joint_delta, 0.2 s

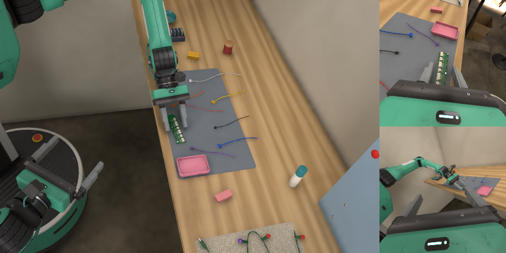R joints 45 32 -34 106 120 -61 138, 540 -27 198, -13 99 -7, 98 11 -14, 110. L joints 102 71 -122 114 -104 20 12, 610 301 18, 60 -48 -64, -62 -78 2, 48. Torso joints 503. Camera 921 -278 870, -25 56 -79, 84 53 10

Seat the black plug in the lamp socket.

L507504502504511508492500
